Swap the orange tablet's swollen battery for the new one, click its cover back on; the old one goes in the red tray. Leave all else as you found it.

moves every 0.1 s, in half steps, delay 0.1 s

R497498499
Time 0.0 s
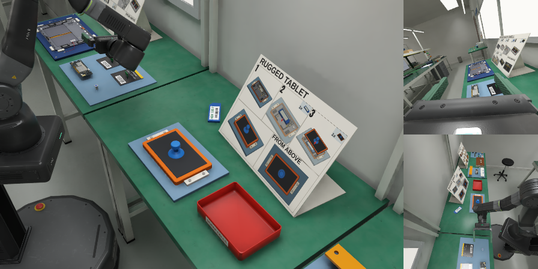C541 R404662575442507581581521555110e395574513

B503496500
B509487500
B514479500
B513480500
R501500497 B507490500
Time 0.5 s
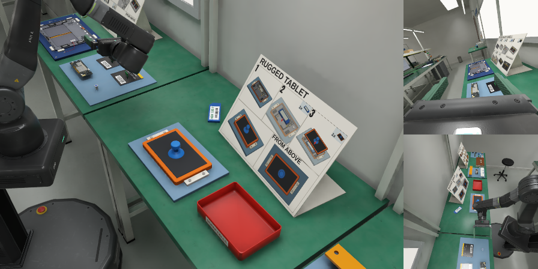C541 R410661567442507581580521555110e400574506

hold
hold
hold
hold
hold
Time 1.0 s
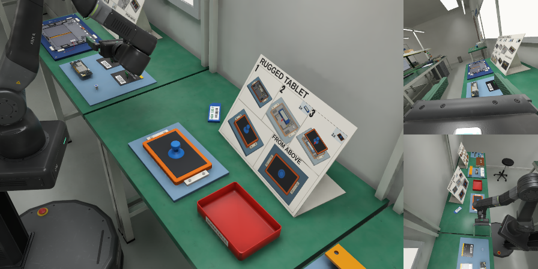C541 R410662568442507581580521555110e401574506

hold
hold
R507504483498500488500
R520512466495500474500
R533520444492500458500
R542528426490498446500
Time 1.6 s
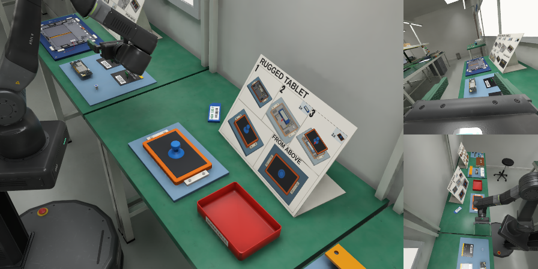C541 R413664562444517581583511555110e398572502

R549530415487496439500
R554532411486494435500
R555532409483490434500
R557532408481486434500
R559530407480482435500
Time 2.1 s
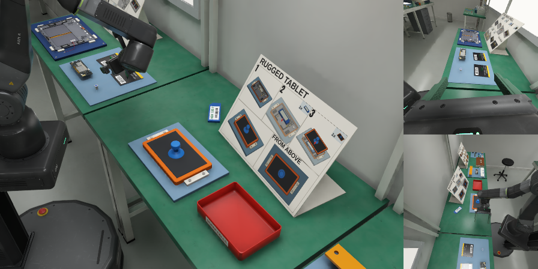C541 R428672538461556573574471561110e389567493

R559530407476480436500
R559528407475480439500
R558528406473478440500
R560528405471474442500
R560526405468474444500
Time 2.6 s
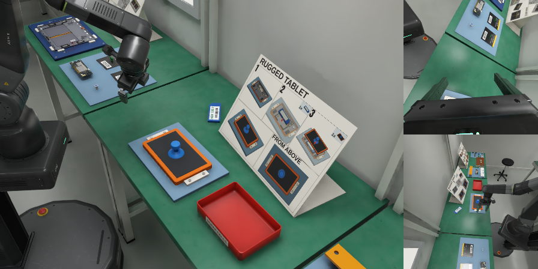C541 R444680513490585552536454581110e383565489

R559526407464474447500
R557526408463472449500
R558528412463472454500
R558528416464476457500
R557534425466478463500
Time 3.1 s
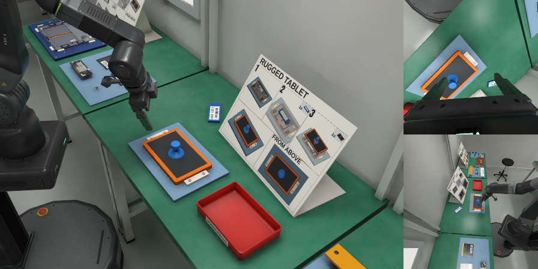C541 R461688487523594524495476597110e385566487

R552540437468480469500
R541538458476488479500
R527532480487494488500
R513520494
hold
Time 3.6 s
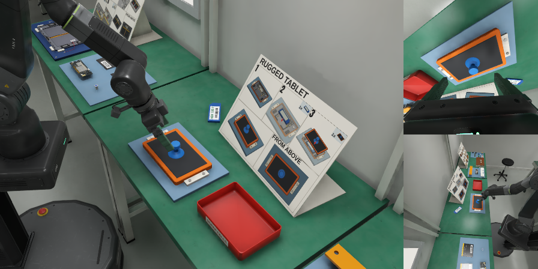C541 R472697475540591509479499598110e395570486

hold
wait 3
R498498501
hold
R496498501
hold
